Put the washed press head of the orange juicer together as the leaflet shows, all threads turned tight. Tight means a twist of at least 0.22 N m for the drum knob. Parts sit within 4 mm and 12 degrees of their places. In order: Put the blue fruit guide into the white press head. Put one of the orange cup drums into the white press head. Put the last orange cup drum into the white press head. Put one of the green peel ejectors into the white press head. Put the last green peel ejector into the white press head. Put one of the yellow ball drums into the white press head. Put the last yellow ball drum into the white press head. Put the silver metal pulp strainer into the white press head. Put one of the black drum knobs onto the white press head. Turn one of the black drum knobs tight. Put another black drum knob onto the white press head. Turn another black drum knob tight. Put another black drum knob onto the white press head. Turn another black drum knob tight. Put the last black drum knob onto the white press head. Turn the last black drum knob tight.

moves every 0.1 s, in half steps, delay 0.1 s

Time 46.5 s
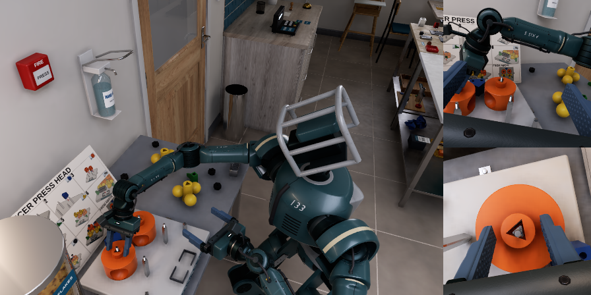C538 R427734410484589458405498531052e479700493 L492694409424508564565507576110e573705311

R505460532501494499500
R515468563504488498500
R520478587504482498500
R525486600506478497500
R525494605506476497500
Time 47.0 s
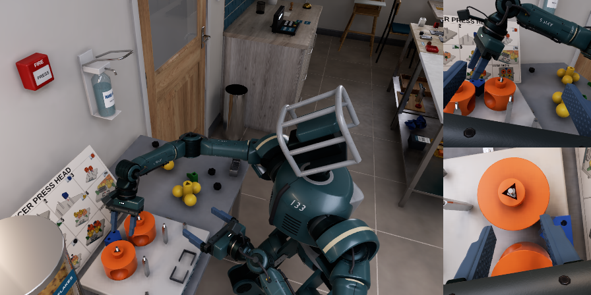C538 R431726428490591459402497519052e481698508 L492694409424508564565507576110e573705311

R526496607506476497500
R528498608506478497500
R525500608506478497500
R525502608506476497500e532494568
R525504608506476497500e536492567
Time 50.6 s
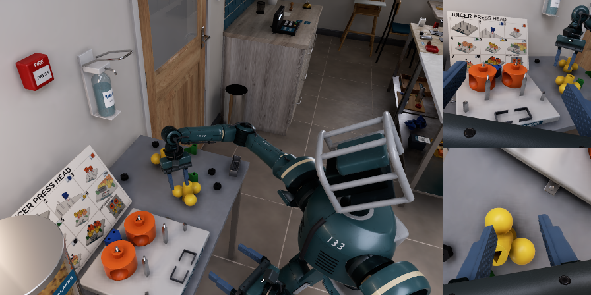C538 R471732480511597476410500457049e533696520 L513694375424508564565507576110e594705276

B498508500
hold
hold
R504502523500496500500
R510500545501490501500
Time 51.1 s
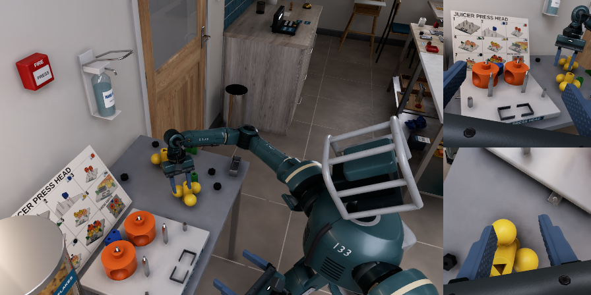C538 R472732478511597476410500457049e535696519 L514694372424508564565507576110e595705274

R515502572504486501500
R517506590504482501500
R520508598504480501500
R522510600504478501500
R522516600504478501500
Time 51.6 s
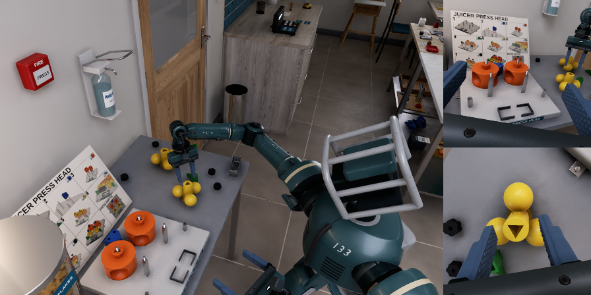C538 R477734499512598482418500443049e543695524 L514694372424508564565507576110e595705274

R520522596503480503500
R517528584504484504500
R512532566504486501500
R508530541503490500500
R503526520
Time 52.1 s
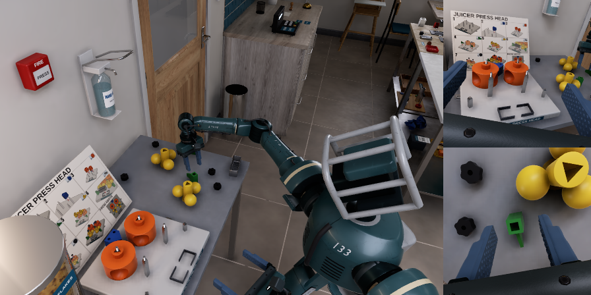C538 R481741521513598487428500431049e549694526 L514694372424508564565507576110e595705274

R502514507
R500506503
hold
hold
hold
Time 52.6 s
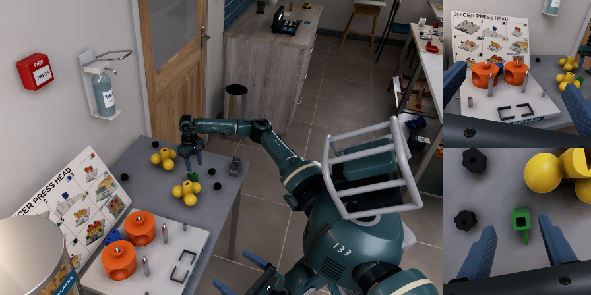C538 R481744523513598487428500431049e549694526 L514694372424508564565507576110e595705274

hold
R500500497
hold
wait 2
R496518502501502501500
R494538503501504501500
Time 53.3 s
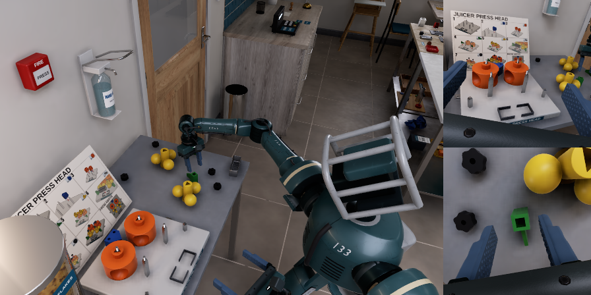C538 R481745523512598488428500431049e549694526 L514694372424508564565507576110e595705274

R494550503500504500500
R497550503
R499546501
R499540501
R500534500
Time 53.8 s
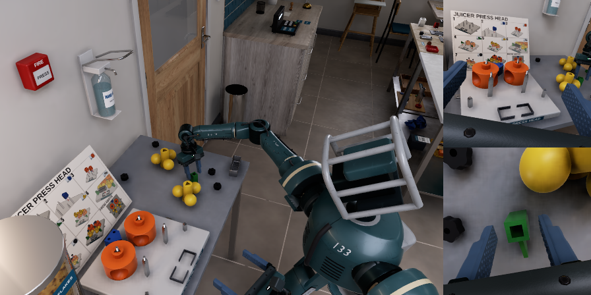C538 R480758523512598487426500432049e548695526 L514694372424508564565507576110e595705274

R500526500
R500514500
hold
R501500501500502500500
R501498501500502500460
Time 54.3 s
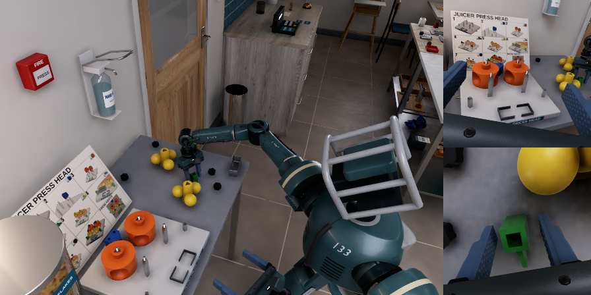C538 R480762523512598487426500433049e547695525 L514694372424508564565507576110e595705274

R500498500500500500460
R500500500500500500460
R500500500500500500461
hold
hold
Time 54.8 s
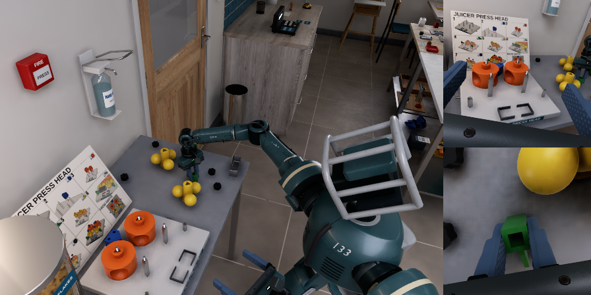C538 R480761523512598487426500433024e547695525 L514694372424508564565507576110e595705274

R500496500
R500478500
R499456499
R499436499
R499430499
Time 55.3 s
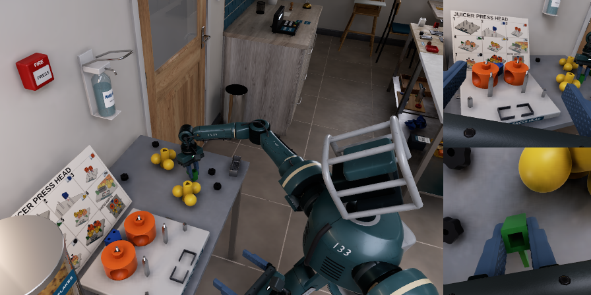C538 R480753523512598487426500433023e548694526 L514694372424508564565507576110e595705274

R499442499
R499462499
R499482499
hold
hold
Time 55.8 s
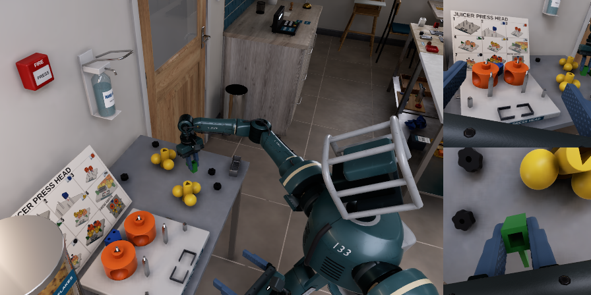C538 R480744523512598487426500433023e548694526 L514694372424508564565507576110e595705274

hold
R501482490500502500500
R503464476
R510456449501506501500
R514456423500508500500
R514462406499510501500
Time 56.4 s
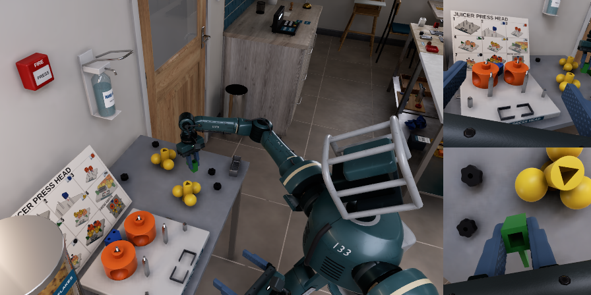C538 R482735513511599488424500436023e550693526 L514694372424508564565507576110e595705274

R512472399499510501500
R509480396500510500500
R506482394499510499500
R502486392499510499500
R501488394499512501500
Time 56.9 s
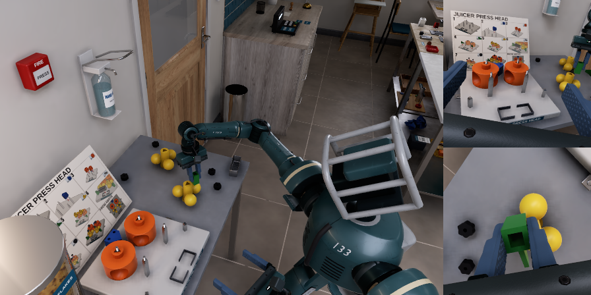C538 R484729485510599486418500443023e545694524 L514694372424508564565507576110e595705274

R498492394499512501500e455506475 Le499500501
R495492394500512500500e448506471
R489494394500512500500e439504462
R487498394500510500500
R482498393499510501500
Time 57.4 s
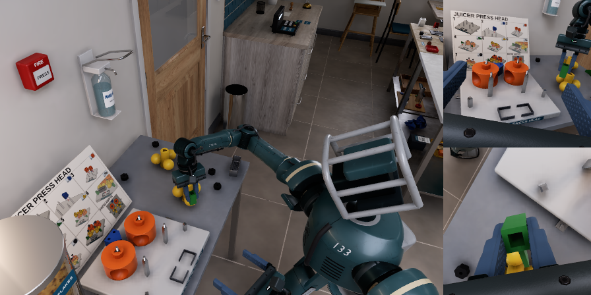C538 R483727457509599485412501452023e530696515 L514694372424508564565507576110e595705274

R481500395499512501500
R477500396499512501500
R474502396500512503500
R470504398501512501500
R468506399500510500500
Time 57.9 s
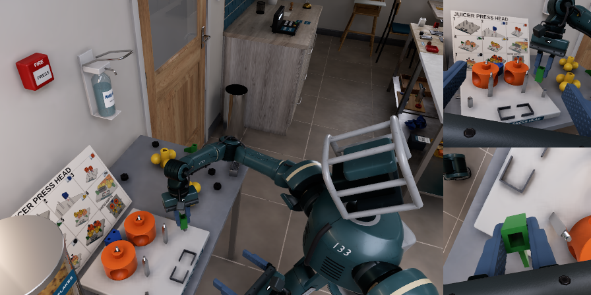C538 R477727428507599484408500462023e513698496 L514694372424508564565507576110e595705274

R464508401499510501500
R460510402499512501500
R457512402500512503500
R457514405500510503500
R454516408499510501500
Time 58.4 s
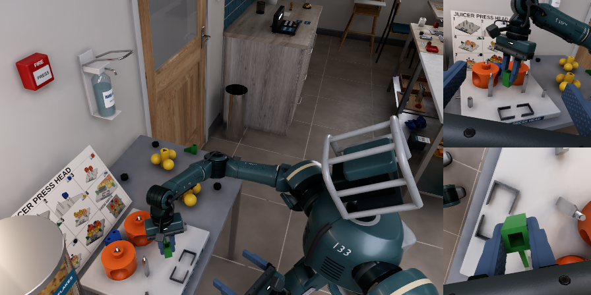C538 R466730402505598483404500471023e503698471 L514694372424508564565507576110e595705274

R450520410499510501500
R453526421500508503500
R460530435500508503500
R470530459
R482526478
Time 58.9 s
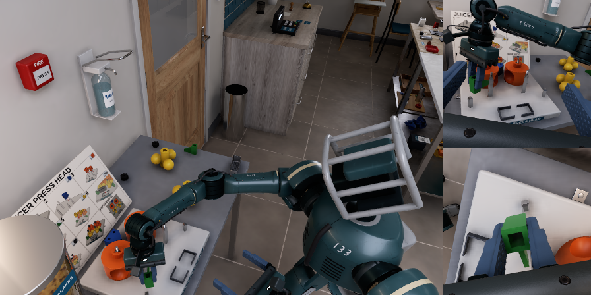C538 R456737382504598483402500479023e501698448 L514694372424508564565507576110e595705274

R493516493
R499506499500500500500
hold
hold
R497510500497502500500
R496520502496502499500
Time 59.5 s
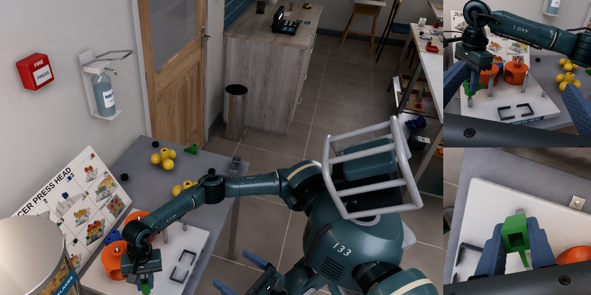C538 R455739381503598483402499479023e502699447 L514694372424508564565507576110e595705274

R497526500
R500522500
R501524499
R500526500
R500534500
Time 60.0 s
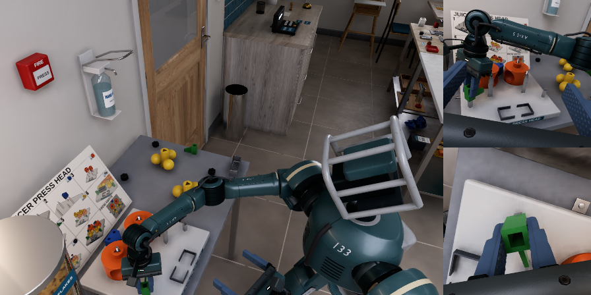C538 R454745381504598481402500480023e502702447 L514694372424508564565507576110e595705274

R500538500
R500536500
R500526500
R500514500
hold
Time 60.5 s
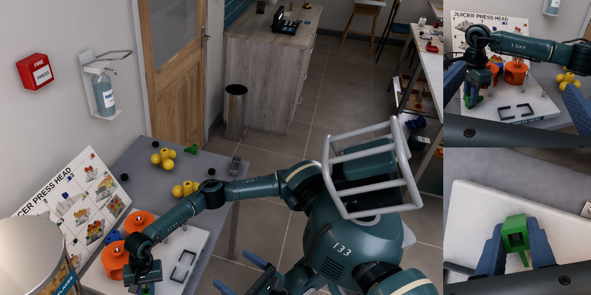C538 R454753381503598481402499480024e502705448 L515694372424508564565507576110e595705274

hold
R500510500501500499514
hold
hold
hold
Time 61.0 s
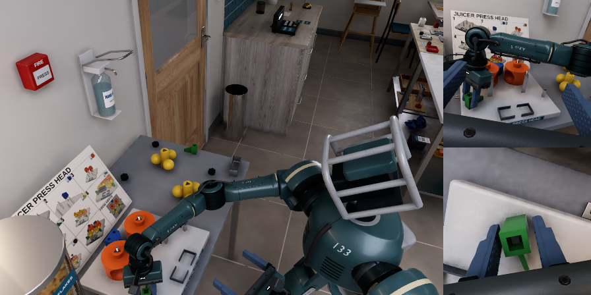C538 R454754381504598481402500480037e502706447 L514694372424508564565507576110e595705274

R501484501
R500464500
R500442503
R500426508499502501500
R501418525499508501500
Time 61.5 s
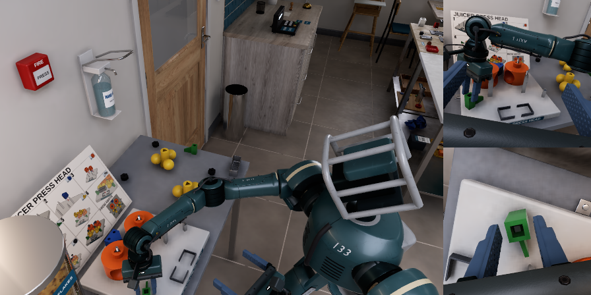C538 R454743382503598481402499480037e502701449 L514694372424508564565507576110e595705274

R504418548499516499500
R507430569499522499500
R510444586497526500500
R512458596496528499503
R512468601496530499500
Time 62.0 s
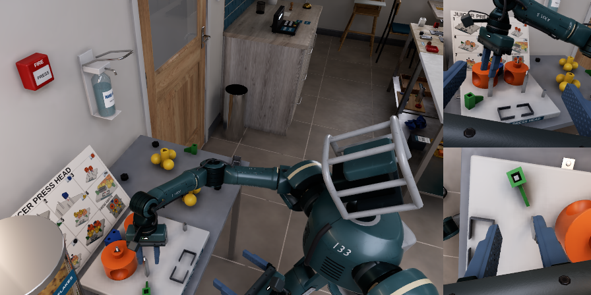C538 R456726401499598478400499501040e502695469 L514694372424508564565507576110e595705274

R512476601496530499500
R513480606497532500500
R512486607497532500500
R512492607496532502500
R512494607496532502500
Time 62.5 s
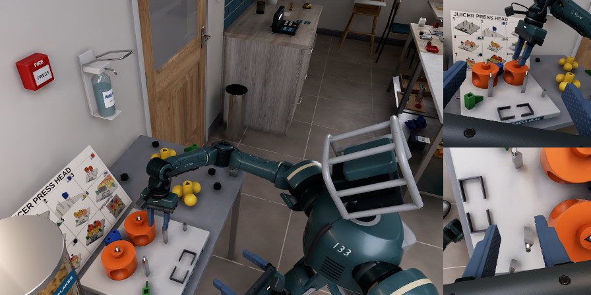C538 R460721430492596475405499530040e512696494 L514694372424508564565507576110e595705274

R512496610497532500500
R512500607497532500500
R514502609496532502500
R512502610497532503503
R512504610499532501500
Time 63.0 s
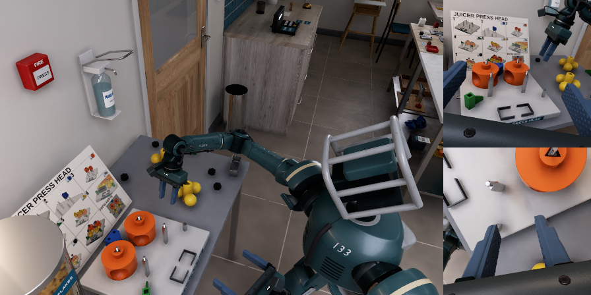C538 R463721459482595475418500557043e529696514 L514694372424508564565507576110e595705274

R512506607499530501500
R512508610497532503500
R512510610497532503500
R512510610497532503500
R514512609499532504500
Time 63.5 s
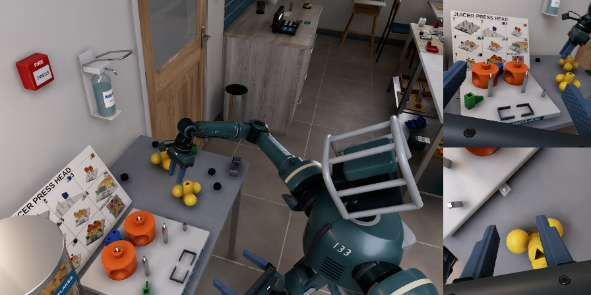C538 R466723489474594479438500579043e548693526 L514694372424508564565507576110e595705274

R514514609499532504500e559492525
R514514609500532503500
R512514610500532503500
R515518610500532503503
R515518610499532504500
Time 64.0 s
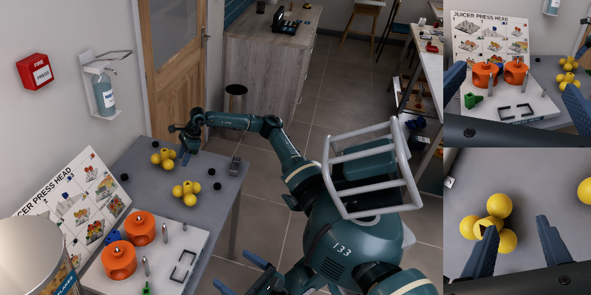C538 R469727518466593487465500593046e562691530 L514694372424508564565507576110e595705274

R514518609499530504500
R514520609502530504500e520504505
R514522609502532504500e517502502
R514524609500532506500e509502503
R515526607502532504500
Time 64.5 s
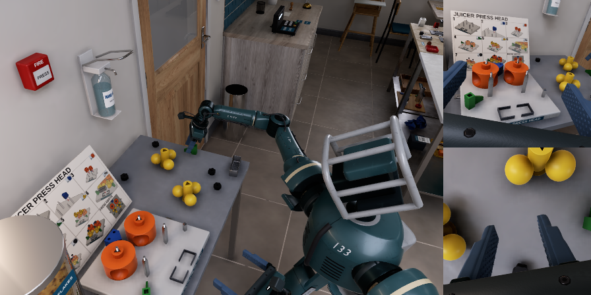C538 R472733548459591497493500600046e567690531 L514694372424508564565507576110e595705274

R513526606502530504500
R513530600502528504500
R512532590502526504500
R509530569501520501500
R507526545501514501500
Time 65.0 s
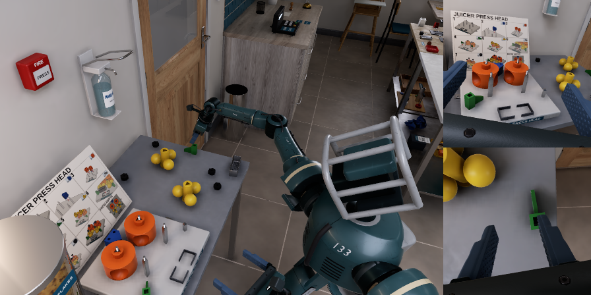C538 R475741573457590507518501598046e564691530 L514694372424508564565507576110e595705274

R504518523
R502508510
hold
hold
hold
R496518499
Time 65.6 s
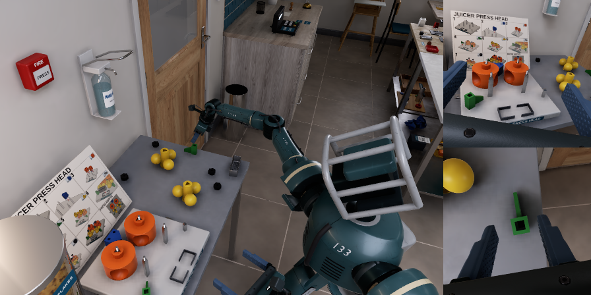C538 R476744576457590509521500598046e563692530 L514694372424508564565507576110e595705274

R492538500
R493550502
R496550502501498499500
R499544501
R499540501
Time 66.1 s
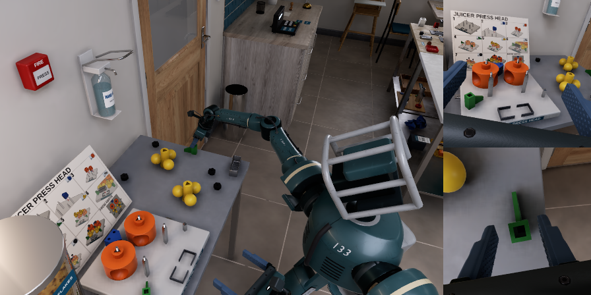C538 R474754576457590509520500598046e559693529 L514694372424508564565507576110e595705274

R500532500
R500524500
R500514500
hold
hold
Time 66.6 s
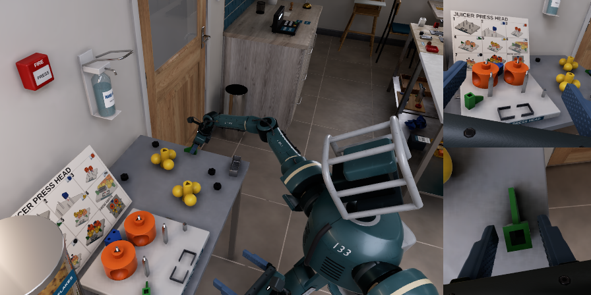C538 R474761576457590509520500598046e557694529 L514694372424508564565507576110e595705274

R500498500500500500460
R500500500500500500460
R500500500499500501460
hold
hold
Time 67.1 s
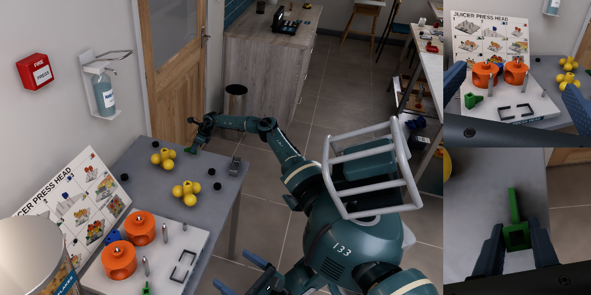C538 R474761576457590508520500598024e557694529 L514694372424508564565507576110e595705274

hold
R500496500
R500478500
R499456499
R500438500
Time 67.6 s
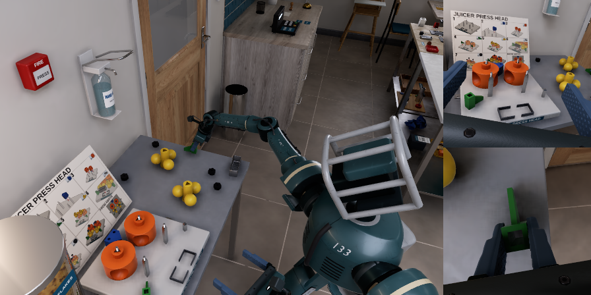C538 R474756576457590508520500598024e558693529 L514694372424508564565507576110e595705274

R500432500
R500444500
R499462499e503504503
R499482499
R500494500
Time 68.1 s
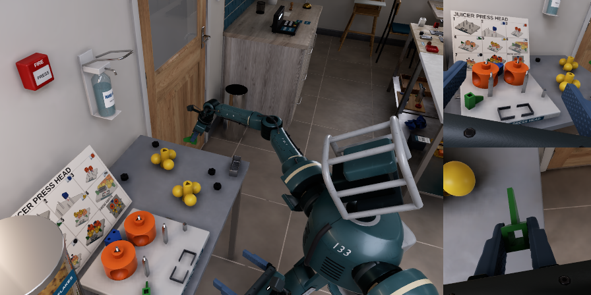C538 R474744576457590508520500598024e561693530 L514694372424508564565507576110e595705274

hold
hold
R500488486500498500500
R499476466500494500500
R499470436500488500500
R497474412500482500500
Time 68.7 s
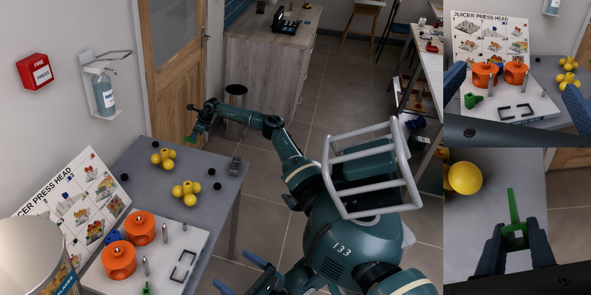C538 R474740571456590507517500599024e565691531 L514694372424508564565507576110e595705274

R498480400500478500500
R499484395499478499500
R499486395499478499500e526500502
R499488395497478500500e517506502
R499490395497478500500
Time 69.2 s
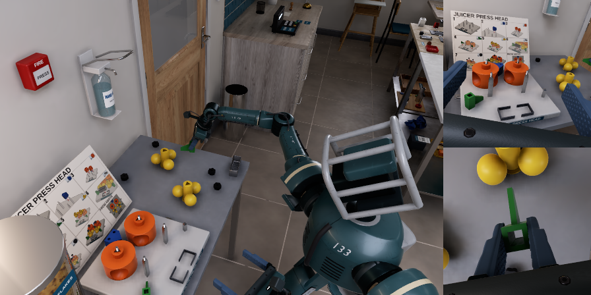C538 R474735544456590499497499600024e573690532 L514694372424508564565507576110e595705274

R501492394499478499500
R501494394499476499500
R498494394500476500500
R498496394499478501500
R499498395497478500500
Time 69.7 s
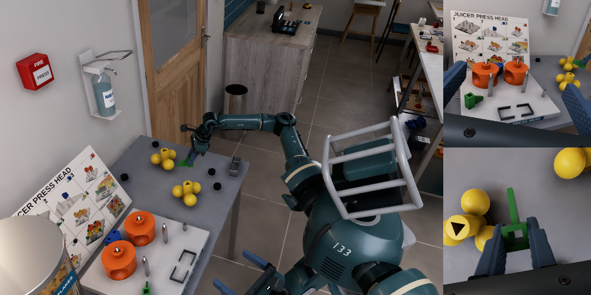C538 R474733515457590490476499597024e572689532 L514694372424508564565507576110e595705274

R499498395499478499500e472512498
R499498395500478500500
R499498395500478500500
R502502395499478499500
R501504394499478499500
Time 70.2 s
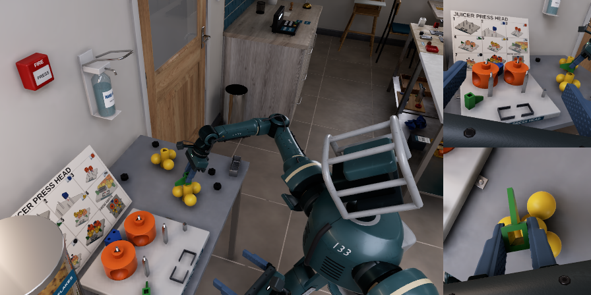C538 R475732487460590482457499590024e562691530 L514694372424508564565507576110e595705274

R499504395499478501500
R499508395499478501500
R501512397500478500500
R501514405500480500500
R502518422500482500500
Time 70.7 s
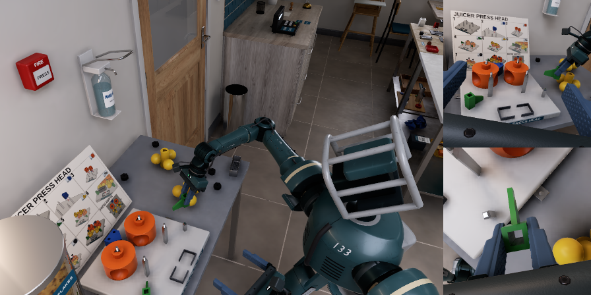C538 R475735459465590474440500580024e547694525 L514694372424508564565507576110e595705274

R501520449500488500500
R500520470499494499500
R501512487
hold
hold
